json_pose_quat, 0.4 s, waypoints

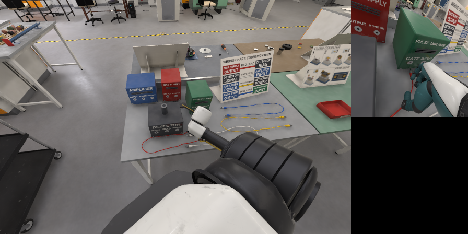R 347 -428 905, 18 11 -98, 40 -92 -3, 19, tips 16 23 107, 17 71 108, 6 43 74, -10 40 66, -21 39 60. Base. Head -38 52. Camera 54 -49 1536, 48 -38 -79, -62 -79 0
{"arm": {"position": [0.347, -0.428, 0.905], "rotation": [0.034, -0.974, -0.202, -0.099], "gripper": 0.019, "thumb": [0.016, 0.023, 0.107], "index": [0.017, 0.071, 0.108], "middle": [0.006, 0.043, 0.074], "ring": [-0.010, 0.040, 0.066], "little": [-0.021, 0.039, 0.060]}, "base": [0.000, 0.000, 0.000], "head": [-0.665, 0.907]}

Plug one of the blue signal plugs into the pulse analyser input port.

{"arm": {"position": [0.345, -0.430, 0.905], "index": [0.016, 0.071, 0.107], "ring": [-0.010, 0.040, 0.065], "little": [-0.021, 0.039, 0.059]}, "base": [-0.047, -0.023, 0.000]}
